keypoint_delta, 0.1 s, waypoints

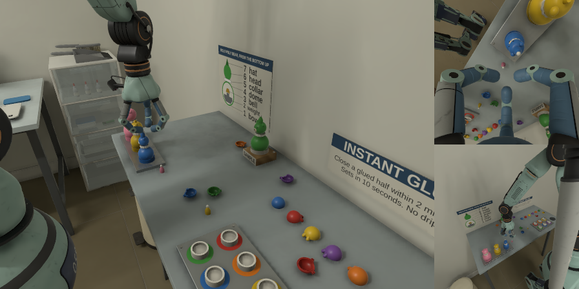R -196 320 688, 0 100 0, 81 0 59, 24, tips 0 -20 133, 18 10 132, -17 10 132. Base. Camera 1239, -2 47 88, 100 4 0

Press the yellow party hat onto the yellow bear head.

R527508468501500489499501506t500501500i500500500m500500500 B500500500
